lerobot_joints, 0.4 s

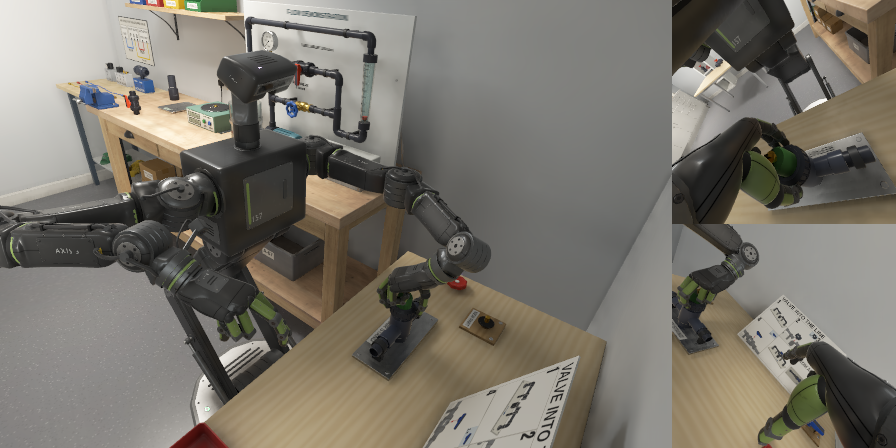R joints 61 102 -47 132 92 -41 15, 402 -316 223, 32 14 -94, 86 37 35, 96, tips 15 -12 123, 24 105 124, 6 106 125, -10 40 66, -21 39 59. L joints 91 3 -90 40 122 -112 -121, 498 36 108, 0 0 -100, 97 26 0, 56, tips 15 -9 124, 24 -81 126, 6 -79 126, -10 -40 66, -21 -39 59. Torso joints 395. Base. Camera 773 -592 713, -52 68 -51, 77 64 5
{"right_j1.pos": 61.2, "right_j2.pos": 102.3, "right_j3.pos": -47.0, "right_j4.pos": 131.9, "right_j5.pos": 91.6, "right_j6.pos": -40.7, "right_j7.pos": 14.9, "right_grip.pos": 100, "right_thumb_x.pos": 15.0, "right_thumb_y.pos": -12.3, "right_thumb_z.pos": 123.0, "right_index_x.pos": 23.9, "right_index_y.pos": 105.4, "right_index_z.pos": 124.3, "right_middle_x.pos": 6.1, "right_middle_y.pos": 106.3, "right_middle_z.pos": 125.3, "right_ring_x.pos": -9.9, "right_ring_y.pos": 39.9, "right_ring_z.pos": 66.5, "right_little_x.pos": -21.2, "right_little_y.pos": 39.4, "right_little_z.pos": 59.2, "left_j1.pos": 91.0, "left_j2.pos": 2.6, "left_j3.pos": -90.1, "left_j4.pos": 40.4, "left_j5.pos": 121.7, "left_j6.pos": -112.2, "left_j7.pos": -120.8, "left_grip.pos": 58, "left_thumb_x.pos": 14.7, "left_thumb_y.pos": -9.0, "left_thumb_z.pos": 124.5, "left_index_x.pos": 23.6, "left_index_y.pos": -80.8, "left_index_z.pos": 125.7, "left_middle_x.pos": 5.9, "left_middle_y.pos": -79.3, "left_middle_z.pos": 125.7, "left_ring_x.pos": -10.0, "left_ring_y.pos": -40.0, "left_ring_z.pos": 65.8, "left_little_x.pos": -21.3, "left_little_y.pos": -38.6, "left_little_z.pos": 59.1, "t1.pos": 395.4, "forward.pos": 0.0, "left.pos": 0.0, "turn_left.pos": 0.0}

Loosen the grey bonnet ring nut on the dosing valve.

{"right_j1.pos": 61.2, "right_j2.pos": 102.3, "right_j3.pos": -47.0, "right_j4.pos": 132.0, "right_j5.pos": 91.6, "right_j6.pos": -40.7, "right_j7.pos": 14.9, "right_grip.pos": 100, "right_thumb_x.pos": 14.9, "right_thumb_y.pos": -12.0, "right_thumb_z.pos": 123.1, "right_index_x.pos": 23.1, "right_index_y.pos": 105.6, "right_index_z.pos": 124.3, "right_middle_x.pos": 5.9, "right_middle_y.pos": 106.3, "right_middle_z.pos": 125.3, "right_ring_x.pos": -9.9, "right_ring_y.pos": 40.0, "right_ring_z.pos": 66.4, "right_little_x.pos": -21.0, "right_little_y.pos": 39.5, "right_little_z.pos": 59.2, "left_j1.pos": 91.1, "left_j2.pos": 2.7, "left_j3.pos": -90.1, "left_j4.pos": 40.5, "left_j5.pos": 121.7, "left_j6.pos": -112.2, "left_j7.pos": -120.8, "left_grip.pos": 40, "left_thumb_x.pos": 15.9, "left_thumb_y.pos": -29.2, "left_thumb_z.pos": 122.4, "left_index_x.pos": 22.8, "left_index_y.pos": -71.4, "left_index_z.pos": 124.1, "left_middle_x.pos": 5.9, "left_middle_y.pos": -70.0, "left_middle_z.pos": 123.2, "left_ring_x.pos": -10.0, "left_ring_y.pos": -40.0, "left_ring_z.pos": 61.8, "left_little_x.pos": -20.4, "left_little_y.pos": -39.7, "left_little_z.pos": 55.9, "t1.pos": 395.4, "forward.pos": 0.2, "left.pos": -0.1, "turn_left.pos": 0.0}
